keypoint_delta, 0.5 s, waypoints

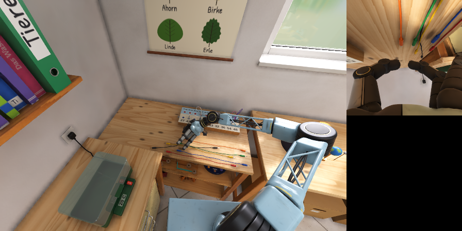R 72 859 641, -71 70 5, -22 -16 -96, 17, tips 0 -22 158, 30 125 157, 0 19 160, -30 125 157. Base. Camera 932, 0 72 70, 100 0 0

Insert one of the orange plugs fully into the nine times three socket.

R497565499t500500501i500499500m500500500r500501500 B500500500
